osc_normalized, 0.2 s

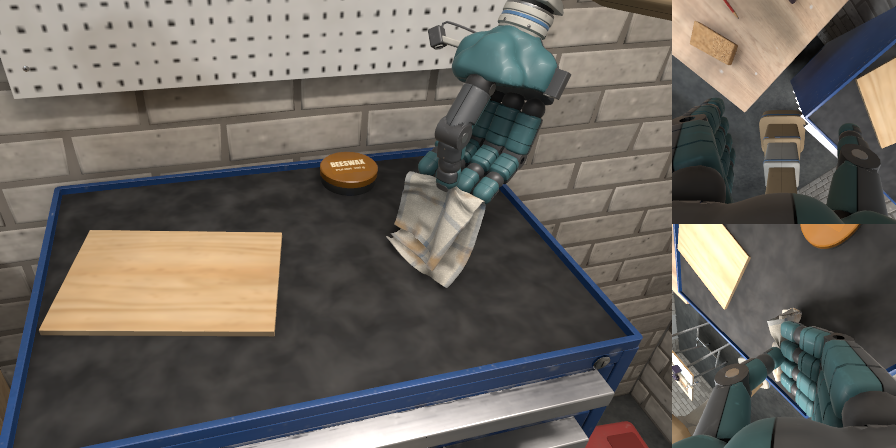R 391 -610 1078, 12 47 -88, -22 -85 -48, 0, tips 0 -13 181, 43 6 184, 14 6 184, -14 6 184, -43 6 184. L 654 -25 1133, 0 0 -100, 0 -100 0, 156, tips 0 97 180, 43 -93 183, 14 -93 183, -14 -93 183, -43 -93 183. Camera 230 3 1456, 38 -70 -61, -86 -50 4

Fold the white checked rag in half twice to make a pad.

[-0.018, -0.020, 0.119, 0.012, -0.002, -0.075, 1.00, 0.000, 0.000, 0.000, 0.000, 0.000, 0.000, 0.000, 0.000, 0.000, 0.000, 0.000, 0.000, 0.000, 0.000, 0.000, 0.000, 0.000, 0.000, 0.000, 0.000, 0.000, -1.00, 0.000, 0.000, 0.000, 0.000, 0.000, 0.000, 0.000, 0.000, 0.000, 0.000, 0.000, 0.000, 0.000, 0.000, 0.000]
